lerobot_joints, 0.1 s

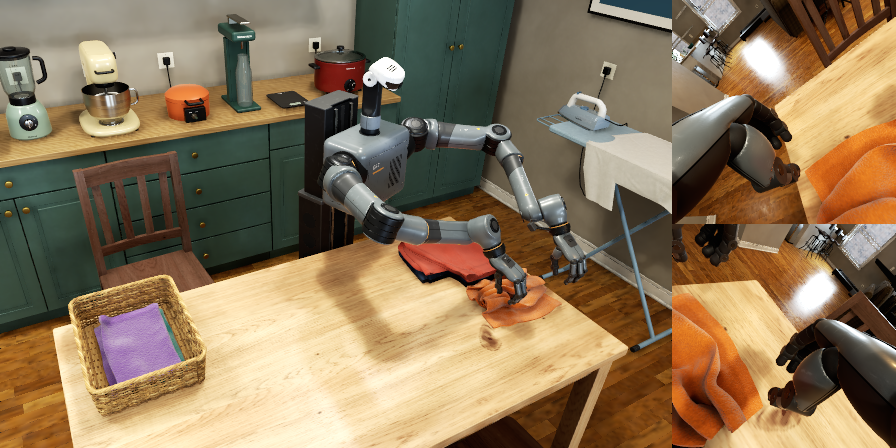R joints 81 49 -93 107 45 -65 93, 615 -35 871, 1 0 -100, 100 -2 1, 31, tips 17 23 123, 26 70 124, 6 71 124, -15 71 121. L joints 76 57 -87 88 65 -40 43, 711 163 872, 1 1 -100, -95 32 -1, 31, tips 17 -23 123, 26 -70 124, 6 -71 125, -15 -71 121. Torso joints 597. Base. Camera 1009 -1409 1915, -52 67 -53, 78 62 3
{"right_j1.pos": 81.3, "right_j2.pos": 48.5, "right_j3.pos": -92.7, "right_j4.pos": 106.9, "right_j5.pos": 44.6, "right_j6.pos": -65.1, "right_j7.pos": 92.7, "right_grip.pos": 32, "right_thumb_x.pos": 16.9, "right_thumb_y.pos": 23.3, "right_thumb_z.pos": 123.1, "right_index_x.pos": 25.6, "right_index_y.pos": 70.2, "right_index_z.pos": 124.4, "right_middle_x.pos": 5.6, "right_middle_y.pos": 70.8, "right_middle_z.pos": 124.4, "right_ring_x.pos": -14.7, "right_ring_y.pos": 71.0, "right_ring_z.pos": 120.7, "left_j1.pos": 76.0, "left_j2.pos": 57.2, "left_j3.pos": -86.8, "left_j4.pos": 88.5, "left_j5.pos": 64.7, "left_j6.pos": -40.5, "left_j7.pos": 43.2, "left_grip.pos": 32, "left_thumb_x.pos": 16.9, "left_thumb_y.pos": -23.1, "left_thumb_z.pos": 123.1, "left_index_x.pos": 25.7, "left_index_y.pos": -70.5, "left_index_z.pos": 124.3, "left_middle_x.pos": 5.6, "left_middle_y.pos": -70.5, "left_middle_z.pos": 124.7, "left_ring_x.pos": -14.7, "left_ring_y.pos": -71.1, "left_ring_z.pos": 120.7, "t1.pos": 597.0, "forward.pos": 0.0, "left.pos": 0.0, "turn_left.pos": 0.0}

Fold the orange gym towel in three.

{"right_j1.pos": 78.7, "right_j2.pos": 46.6, "right_j3.pos": -93.8, "right_j4.pos": 104.5, "right_j5.pos": 41.3, "right_j6.pos": -64.0, "right_j7.pos": 94.5, "right_grip.pos": 32, "right_thumb_x.pos": 17.0, "right_thumb_y.pos": 23.2, "right_thumb_z.pos": 123.1, "right_index_x.pos": 25.5, "right_index_y.pos": 70.1, "right_index_z.pos": 124.4, "right_middle_x.pos": 5.6, "right_middle_y.pos": 70.8, "right_middle_z.pos": 124.4, "right_ring_x.pos": -15.2, "right_ring_y.pos": 70.9, "right_ring_z.pos": 120.7, "left_j1.pos": 73.8, "left_j2.pos": 55.2, "left_j3.pos": -87.9, "left_j4.pos": 86.3, "left_j5.pos": 61.7, "left_j6.pos": -38.2, "left_j7.pos": 45.1, "left_grip.pos": 32, "left_thumb_x.pos": 17.0, "left_thumb_y.pos": -22.8, "left_thumb_z.pos": 123.1, "left_index_x.pos": 25.6, "left_index_y.pos": -70.7, "left_index_z.pos": 124.4, "left_middle_x.pos": 5.6, "left_middle_y.pos": -70.9, "left_middle_z.pos": 125.3, "left_ring_x.pos": -15.2, "left_ring_y.pos": -71.0, "left_ring_z.pos": 120.7, "t1.pos": 595.2, "forward.pos": -0.2, "left.pos": 0.0, "turn_left.pos": 0.0}
